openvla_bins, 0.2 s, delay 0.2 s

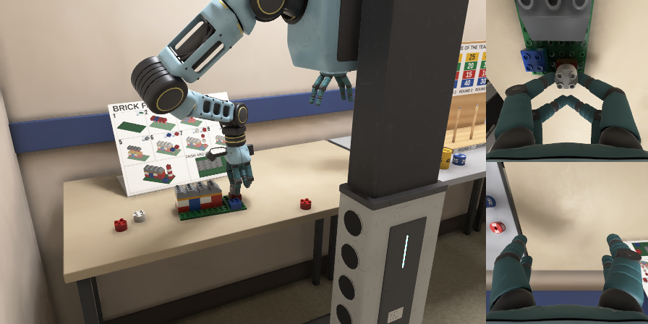R 298 -212 1282, 1 94 35, -91 16 -39, 112, tips 19 -66 131, 19 66 131, -19 66 131, -19 -66 131. L -6 72 1137, 10 93 36, -32 -32 89, 25, tips 18 19 130, 19 -22 131, -19 -5 125, -19 5 125. Base. Camera 510, -2 -94 -35

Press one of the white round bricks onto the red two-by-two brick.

128 128 128 128 128 128 255 128 128 128 128 128 128 128 128 128 128 128 128 128 131 129 128 128 128 22 128 128 128 128 128 128 128 128 128 128 128 128 128 128 128
